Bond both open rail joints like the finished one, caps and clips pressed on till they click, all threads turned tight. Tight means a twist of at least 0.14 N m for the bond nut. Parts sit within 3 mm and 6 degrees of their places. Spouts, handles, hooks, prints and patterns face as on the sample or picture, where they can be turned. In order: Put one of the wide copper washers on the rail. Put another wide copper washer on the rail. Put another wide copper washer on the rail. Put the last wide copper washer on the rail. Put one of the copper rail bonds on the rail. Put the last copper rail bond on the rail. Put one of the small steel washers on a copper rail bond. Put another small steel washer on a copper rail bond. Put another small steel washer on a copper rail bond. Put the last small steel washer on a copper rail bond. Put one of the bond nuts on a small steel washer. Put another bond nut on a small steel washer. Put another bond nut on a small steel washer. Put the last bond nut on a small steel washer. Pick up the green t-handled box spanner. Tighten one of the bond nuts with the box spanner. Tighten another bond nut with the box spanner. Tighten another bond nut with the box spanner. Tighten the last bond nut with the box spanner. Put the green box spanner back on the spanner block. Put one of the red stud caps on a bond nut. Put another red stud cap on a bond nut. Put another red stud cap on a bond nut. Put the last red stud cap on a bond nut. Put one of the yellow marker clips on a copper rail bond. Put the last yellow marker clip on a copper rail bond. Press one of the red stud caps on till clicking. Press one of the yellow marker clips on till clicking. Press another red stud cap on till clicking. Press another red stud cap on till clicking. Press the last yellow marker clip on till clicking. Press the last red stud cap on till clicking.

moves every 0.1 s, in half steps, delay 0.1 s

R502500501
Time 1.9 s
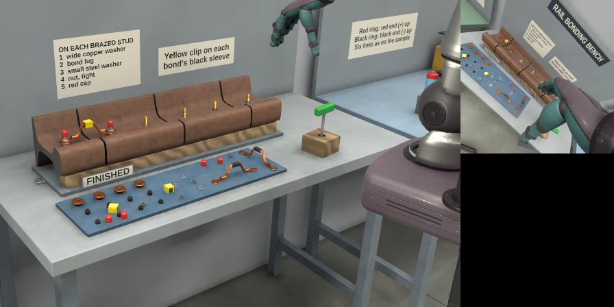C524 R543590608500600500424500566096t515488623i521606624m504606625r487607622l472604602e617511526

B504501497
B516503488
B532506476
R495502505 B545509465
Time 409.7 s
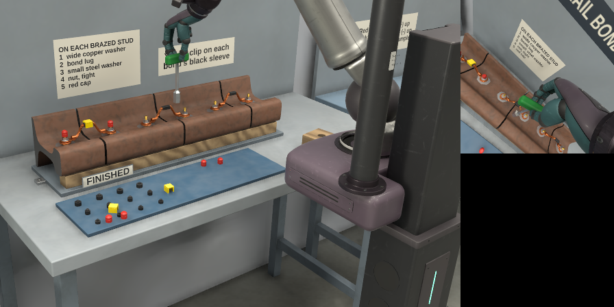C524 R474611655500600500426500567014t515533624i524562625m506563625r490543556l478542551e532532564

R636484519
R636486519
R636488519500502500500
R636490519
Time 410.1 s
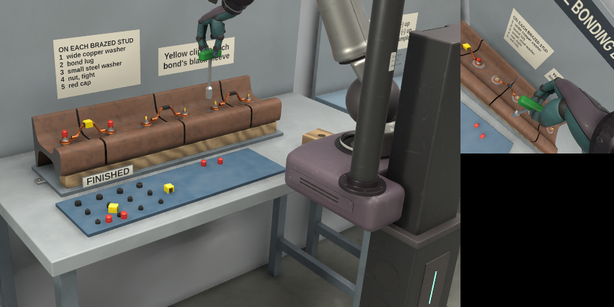C524 R496608659500600500426500567014t515533624i524562625m506563625r490543556l478542551e544525564

R636490517
R638492518e550482506
R638494518498502499500
R636494519
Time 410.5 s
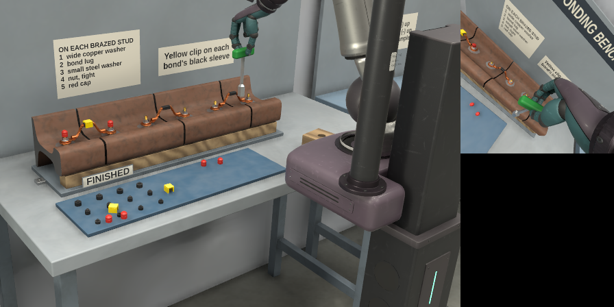C524 R519607662500600501427499568014t515533624i524562625m506563625r490543556l478542551e556521566

R636494519500502500500
R636496519
R638498518501502498500
R636500517
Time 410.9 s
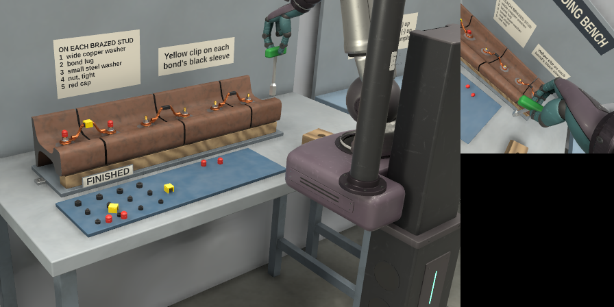C524 R541607665500600500427500569014t515533624i524562625m506563625r490543556l478542551e562520568

R636500519500502500500e502506538
R634502519500502500500e497510547
R629504520e496514553
R612510515e499514554
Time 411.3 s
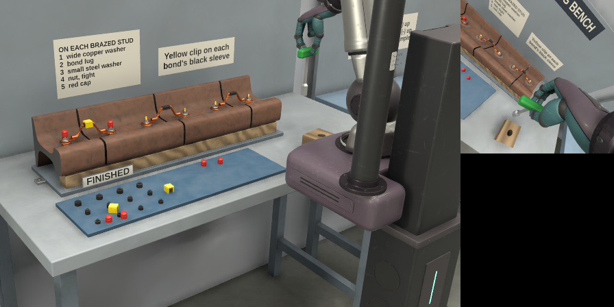C524 R564607669500600500428500570014t515533624i524562625m506563625r490543556l478542551e563520573

R582518511t503523491
R548522505
R522516502
R509508498
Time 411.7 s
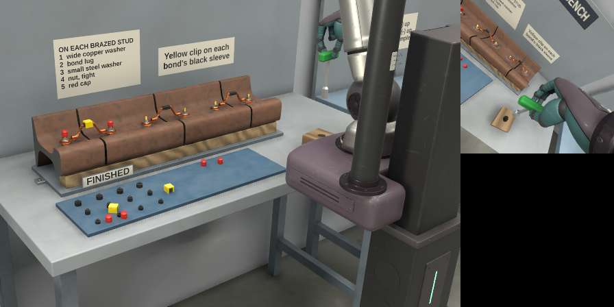C524 R577610671500600500428500570014t516533624i524562625m506563625r490543556l478542551e563522582

hold
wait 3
R499498496
hold
hold
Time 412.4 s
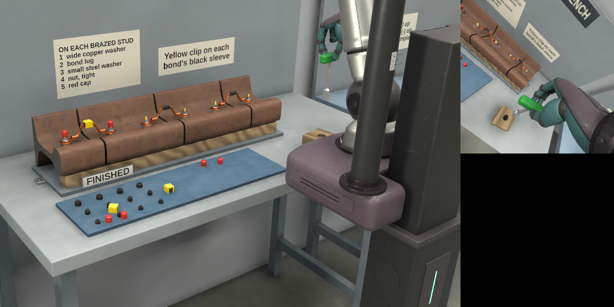C524 R577611671500600500428500570014t516533624i524562625m506563625r490543556l478542551e563523583

R501498498
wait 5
R501502498
R501514498e498516499
R501530498e498532499
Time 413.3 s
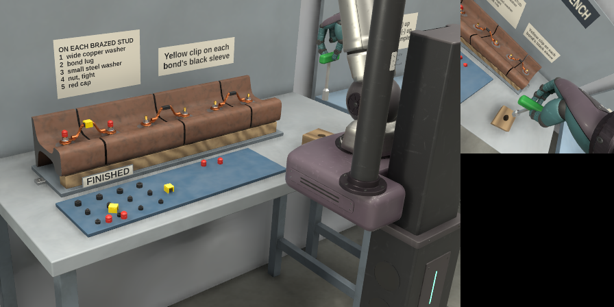C524 R577611670500600500428500570014t516533624i524562625m506563625r490543556l478542551e563523582

R502548499e498548501
R502562499e499554504
R502562499e499556504
R501558498e499556502
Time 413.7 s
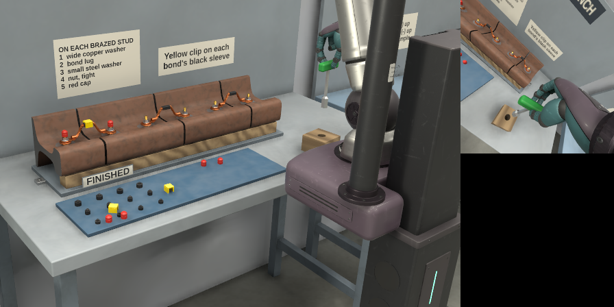C524 R577618670500600500428500570014t516533624i524562625m506563625r490543556l478542551e563529583

R501554498e501554498
R501552496e501554498
R502552499e501554498
R502550499e501554498
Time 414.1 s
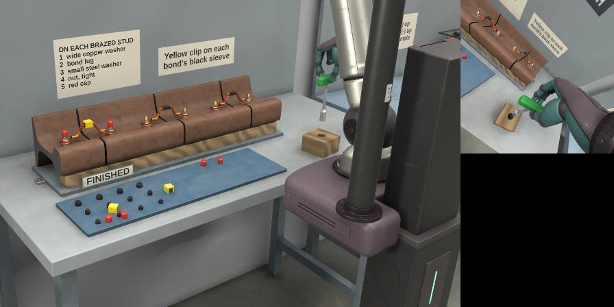C524 R577628670500600500428500570014t516533624i524562625m506563625r490543556l478542551e563538583

R502540499i498488496m499487494e502552494
R501524498e502538492
Re502520494
R501500498
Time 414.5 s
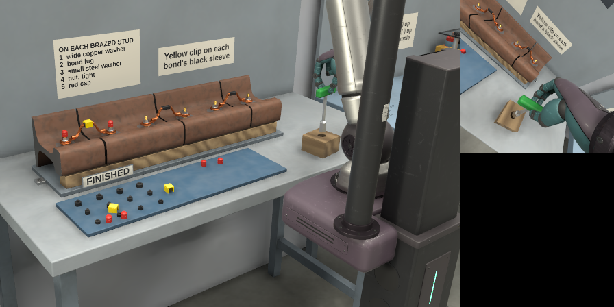C524 R577636670500600500428500570014t516533624i524562625m506562625r490543556l478542551e563547583

Rt502525491i498487496
hold
hold
hold
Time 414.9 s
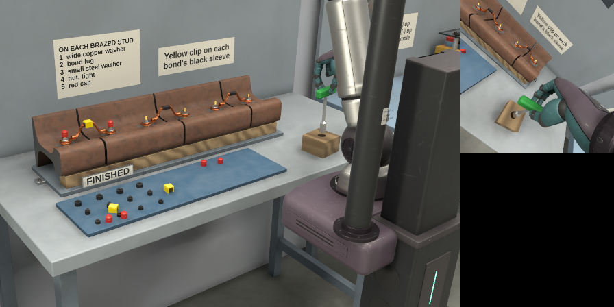C524 R577636670500600500428500570014t515533625i524562625m506562625r490543556l478542551e563548582

Rt503523491i498489496m500488495
Rt503522492m500489496
Rt502521492
Rm499490496
Rt502520493i498490497
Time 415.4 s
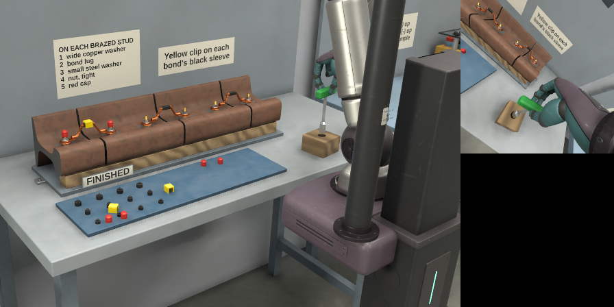C524 R577636670500600500428500570015t515532625i524562625m507562625r490543556l478542551e563548582

hold
Rt502521493
hold
R502504499500502500500i499490496
R506510502500504500500
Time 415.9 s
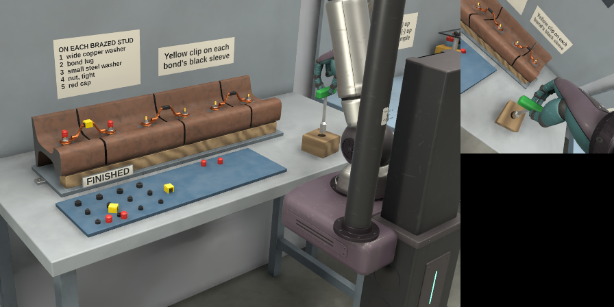C524 R577636670500600500428500570015t515532625i523562626m506562625r490543556l478542551e563548582

R505518504
R505522504
R504520501500502500500t502523492i498489496m499489495
R502514499
